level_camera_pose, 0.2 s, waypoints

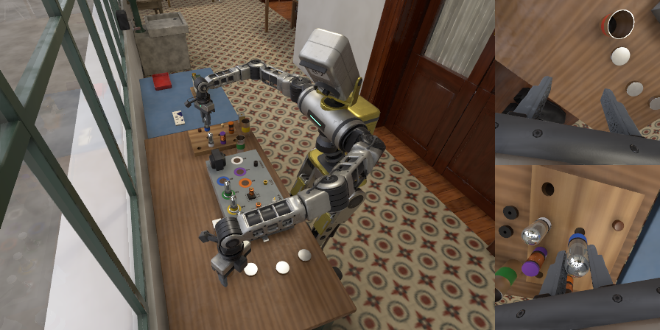R -232 885 1278, 0 100 0, -70 0 71, 27. L -57 827 415, 0 100 0, 66 0 75, 68. Base. Camera 1020, -1 69 73, 100 2 0
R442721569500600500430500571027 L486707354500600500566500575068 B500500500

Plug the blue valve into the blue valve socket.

R443710565500600500440500580000
